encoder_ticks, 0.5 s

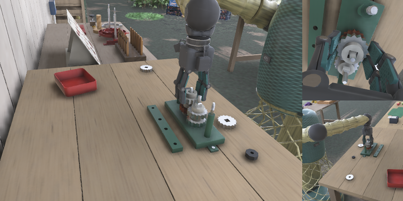R joints 109 -1 83 93 -72 -82 -14, 582 303 90, 0 0 -100, -96 -27 0, 55. Torso joints 519. Base. Camera 742 909 418, -6 -86 -50, -100 4 4
3283,2036,2992,3110,1233,1118,1890,55,519,0,0,2048

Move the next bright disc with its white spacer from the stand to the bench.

3328,2057,3039,3150,1276,1083,1919,45,520,0,0,2048
